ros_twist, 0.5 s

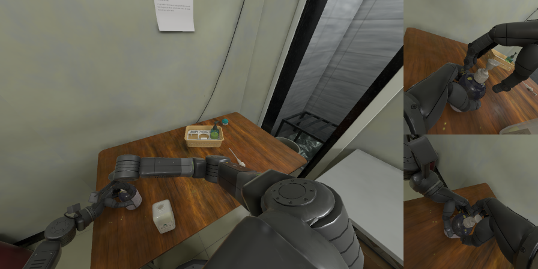R 500 -22 133, 0 -1 -100, 95 30 -1, 63, tips 15 8 124, 21 86 125, 4 85 125, -13 86 122, -27 89 109. L 500 -27 75, -34 -84 -42, -93 37 0, 62, tips 15 -8 124, 21 -84 125, 4 -86 125, -13 -87 122, -28 -82 110. Base. Head -42 38. Camera 67 -58 673, 57 -53 -63, -67 -74 2

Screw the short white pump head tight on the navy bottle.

right_twist: {linear: {x: 0.004, y: -0.002, z: -0.001}, angular: {x: 0.00, y: 0.02, z: 1.83}}
right_gripper: {position: 0.063}
right_thumb: {thumb_x: 0.000, thumb_y: 0.000, thumb_z: 0.000}
right_index: {index_x: 0.000, index_y: 0.000, index_z: 0.000}
right_middle: {middle_x: 0.000, middle_y: 0.000, middle_z: 0.000}
right_ring: {ring_x: 0.000, ring_y: 0.000, ring_z: 0.000}
right_little: {little_x: 0.000, little_y: 0.000, little_z: 0.000}
left_twist: {linear: {x: 0.000, y: -0.001, z: 0.000}, angular: {x: 0.00, y: 0.00, z: 0.00}}
left_gripper: {position: 0.047}
left_thumb: {thumb_x: 0.000, thumb_y: 0.000, thumb_z: 0.000}
left_index: {index_x: 0.000, index_y: 0.000, index_z: 0.000}
left_middle: {middle_x: 0.000, middle_y: 0.000, middle_z: 0.000}
left_ring: {ring_x: 0.000, ring_y: 0.000, ring_z: 0.000}
left_little: {little_x: 0.000, little_y: 0.000, little_z: 0.000}
cmd_vel: {linear: {x: 0.000, y: 0.000}, angular: {z: 0.000}}
head: {pan: 0.00, tilt: 0.00}
